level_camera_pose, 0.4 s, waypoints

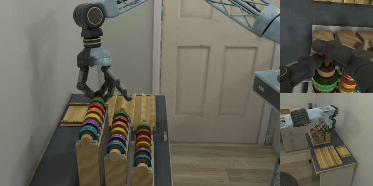R -143 540 1062, 8 98 -17, 100 -8 -1, 17, tips 0 -18 175, 30 -14 168, 0 22 178, -30 106 171. Base. Camera 727, 0 44 90, 100 0 0
R464635516508598483600492499017t500500500i500500500m500500500r500500500 B500500500

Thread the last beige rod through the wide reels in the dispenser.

R465635515508598483600491499041t500486500i500546510m500510500r500515489
